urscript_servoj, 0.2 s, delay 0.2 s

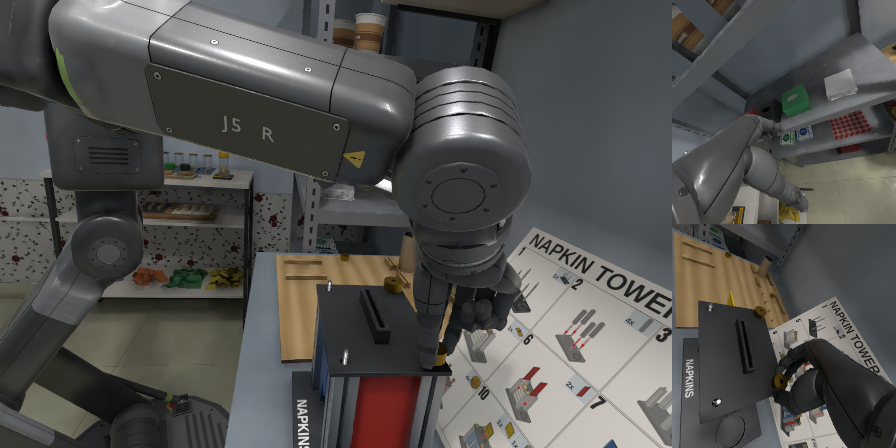R joints 65 107 -77 77 135 -63 -69, 281 -647 189, 0 0 -100, 89 46 0, 17, tips 15 31 124, 25 64 125, 6 62 125, -9 40 62, -20 39 56. L joints -5 89 48 116 91 -95 25, 338 425 400, 0 0 -100, -100 0 0, 96, tips 15 12 123, 21 -106 124, 4 -106 125, -13 -107 122, -28 -104 102. Torso joints 336. Base. Camera 39 -859 399, 46 83 -30, 88 -46 9
servoj([1.1259, 1.8641, -1.3430, 1.3427, 2.3514, -1.0952, -1.2042]) # right
rq_move(210) # right
set_thumb([0.015, 0.031, 0.124]) # right
set_index([0.025, 0.064, 0.125]) # right
set_middle([0.006, 0.062, 0.125]) # right
set_ring([-0.009, 0.040, 0.062]) # right
set_little([-0.020, 0.039, 0.056]) # right
servoj([-0.0831, 1.5490, 0.8386, 2.0276, 1.5967, -1.6648, 0.4422]) # left
rq_move(0) # left
set_thumb([0.015, 0.012, 0.123]) # left
set_index([0.021, -0.106, 0.124]) # left
set_middle([0.004, -0.106, 0.125]) # left
set_ring([-0.013, -0.107, 0.122]) # left
set_little([-0.028, -0.104, 0.102]) # left
set_torso([0.336])
set_base([0.000, 0.000, 0.0000])

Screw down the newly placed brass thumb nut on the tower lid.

servoj([0.8504, 2.0534, -1.2586, 1.6981, 2.0374, -0.5543, -0.2804]) # right
rq_move(253) # right
set_thumb([0.019, 0.056, 0.114]) # right
set_index([0.021, 0.049, 0.120]) # right
set_middle([0.005, 0.051, 0.120]) # right
set_ring([-0.009, 0.040, 0.059]) # right
set_little([-0.021, 0.040, 0.053]) # right
servoj([-0.0844, 1.5499, 0.8374, 2.0271, 1.5963, -1.6626, 0.4423]) # left
